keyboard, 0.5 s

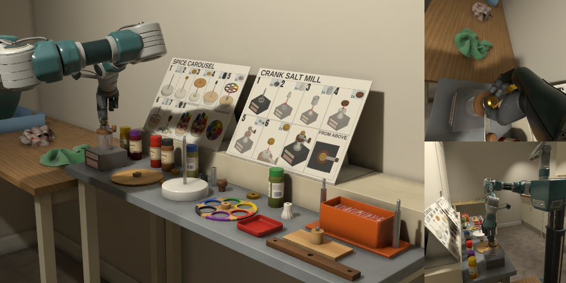R -375 403 1931, 0 100 -2, -25 2 97, 28, tips 15 25 125, 23 68 125, 6 67 125, -10 40 62, -22 40 55. Camera 569, 0 24 97, 100 0 0

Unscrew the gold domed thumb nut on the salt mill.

> d2 r1 w1 e53 l1 x1 ring 0 0 1 little 1 0 1
